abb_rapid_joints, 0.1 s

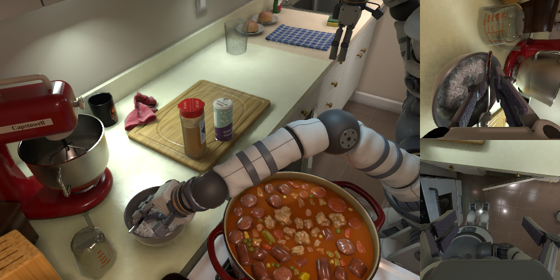R joints 168 28 79 80 -39 -115 59, 311 -139 248, 0 0 -100, 0 -100 0, 120. L joints 155 20 -46 64 66 -46 -160, 572 561 84, 73 9 -67, 67 10 74, 18. Torso joints 399. Camera 194 865 687, 40 -65 -64, -87 -49 -5
T_ROB_R: MoveAbsJ [168.2,27.7,79.4,80.2,-39.3,-115.2,59.3], vmax, fine, tool0;
T_ROB_R: g_MoveTo 120.0;
T_ROB_L: MoveAbsJ [155.2,19.7,-45.6,64.4,66.4,-45.7,-159.8], vmax, fine, tool0;
T_ROB_L: g_MoveTo 18.4;
Set_torso [398.6];

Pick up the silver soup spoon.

T_ROB_L: MoveAbsJ [154.3,20.3,-45.0,63.1,66.3,-45.8,-159.9], vmax, fine, tool0;
T_ROB_L: g_MoveTo 0.5;
